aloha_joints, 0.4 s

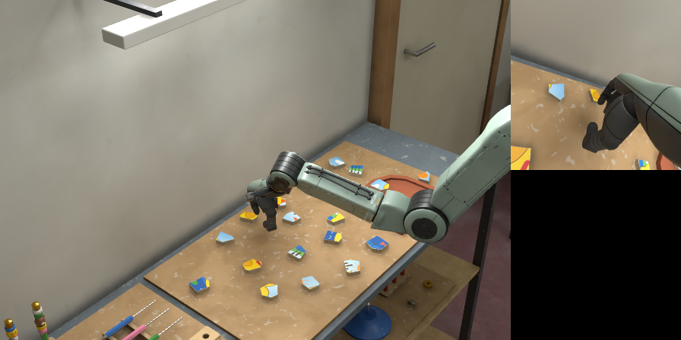R joints -21 24 82 -26 -80 44, 697 162 62, -1 -1 -100, 91 -41 0, 29, tips 22 23 129, 22 90 131, 8 52 90, -14 48 80. Torso joints 677. Base. Camera -359 1302 1227, 58 -61 -54, -74 -68 -2
[-0.374, 0.411, 1.439, -0.456, -1.391, 0.770, 0.25, 0.022, 0.023, 0.129, 0.022, 0.090, 0.131, 0.008, 0.052, 0.090, -0.014, 0.048, 0.080, 0.677, 0.000, 0.000, 0.000]

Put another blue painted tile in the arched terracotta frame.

[-0.444, 0.616, 1.065, -0.538, -1.315, 1.012, 0.25, 0.022, 0.022, 0.129, 0.022, 0.090, 0.131, 0.008, 0.052, 0.089, -0.013, 0.048, 0.079, 0.677, 0.000, 0.000, 0.000]
